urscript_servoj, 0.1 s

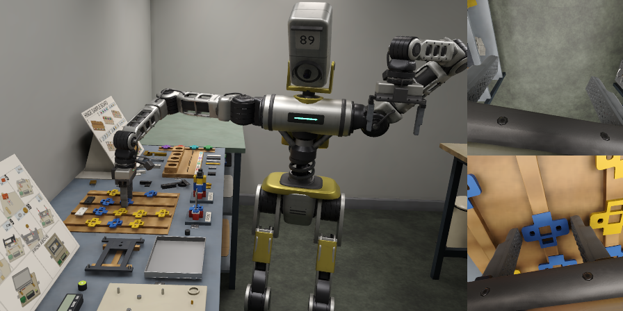R joints 84 103 -102 96 -91 72 -109, 273 -568 20, 0 0 -100, 98 22 0, 62. L joints -9 136 38 110 -39 92 -139, 326 238 351, 0 0 -100, 0 100 0, 110. Torso joints 426. Base. Camera 1494 40 595, -94 -19 -29, -21 98 4
servoj([1.4651, 1.7970, -1.7786, 1.6839, -1.5862, 1.2556, -1.9040]) # right
rq_move(112) # right
servoj([-0.1616, 2.3823, 0.6705, 1.9206, -0.6851, 1.6034, -2.4209]) # left
rq_move(0) # left
set_torso([0.426])
set_base([0.000, 0.000, 0.0000])

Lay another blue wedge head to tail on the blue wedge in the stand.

servoj([1.4651, 1.7972, -1.7772, 1.6841, -1.5861, 1.2573, -1.9041]) # right
rq_move(223) # right
